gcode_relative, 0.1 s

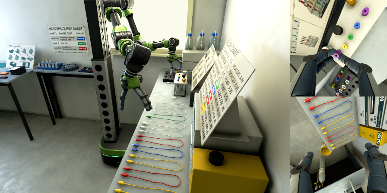R 342 -879 322, 17 -27 -95, 91 -33 26, 126, tips 0 -75 146, 12 74 147, -12 74 147. L 558 9 189, 47 0 -88, -85 -27 -46, 7, tips 0 7 142, 12 -15 146, -12 -20 147. Base. Camera 499 -1583 757, -13 87 -47, 99 13 -3

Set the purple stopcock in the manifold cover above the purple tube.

T2 G91 G1 X-2.2 Y-13.0 Z1.4 A0.1 B3.8 C4.8 S0.0
